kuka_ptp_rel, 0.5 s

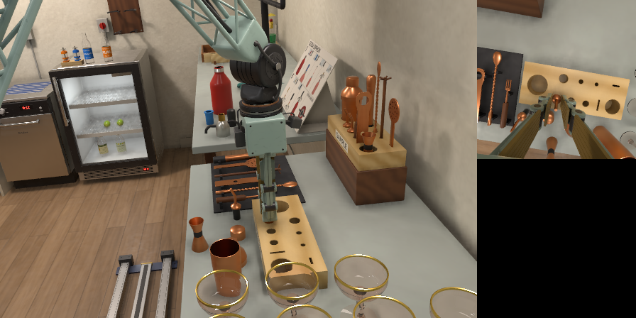R joints 1 31 108 0 41 40, 749 -9 80, 1 0 -100, -64 -77 0, 24. Torso joints 32. Camera 123 -583 613, 62 66 -43, 69 -71 -8

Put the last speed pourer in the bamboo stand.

PTP_REL {A1 -0.30, A2 -2.57, A3 -1.83, A4 0.02, A5 4.43, A6 0.26}
